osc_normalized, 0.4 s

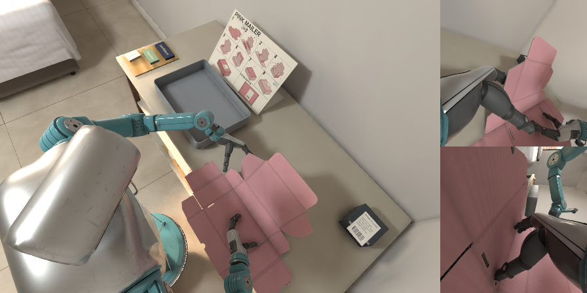R 421 -236 813, 77 2 -63, 3 100 6, 96, tips 13 -12 121, 21 106 124, 4 106 126. L 514 -39 940, -38 -87 -32, -92 33 20, 96, tips 15 12 123, 21 -100 125, 4 -106 126. Base. Camera 200 -229 1767, 33 32 -89, 81 -57 9

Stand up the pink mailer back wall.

[0.000, 0.000, 0.000, 0.000, 0.000, 0.000, -1.00, 0.000, 0.000, 0.000, 0.001, -0.008, 0.001, 0.000, 0.000, 0.000, -0.190, -0.016, -0.007, -0.010, -0.197, -0.400, -1.00, 0.000, 0.000, 0.000, 0.005, 0.014, 0.005, 0.000, 0.000, 0.000, 0.000, 0.000, 0.000]
